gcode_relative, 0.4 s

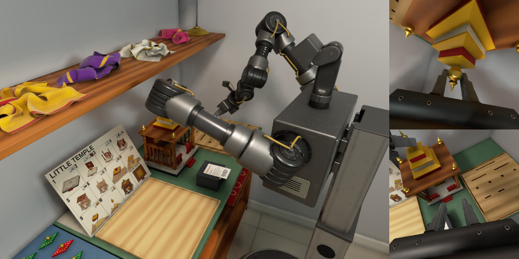R 487 -95 309, 64 -4 -77, -6 -100 0, 34. L 720 -2 322, 65 -49 -57, 60 80 0, 29. Base. Camera -89 866 884, 51 -69 -51, -80 -60 0

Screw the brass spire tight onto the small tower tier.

T2 G91 G1 X0.4 Y0.3 Z0.5 A0.2 B0.0 C-16.9 S24.0
